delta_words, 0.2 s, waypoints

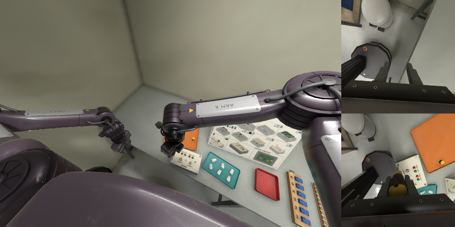R 10 553 213, -1 100 1, 63 0 77, 33. L -259 651 270, 0 100 0, 23 0 97, 42. Base. Head 20 50. Camera 754, 0 77 64, 100 0 0

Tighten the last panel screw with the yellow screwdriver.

R left 1 down 1 away 1 cw 23 close 32 L right 0 B500500500
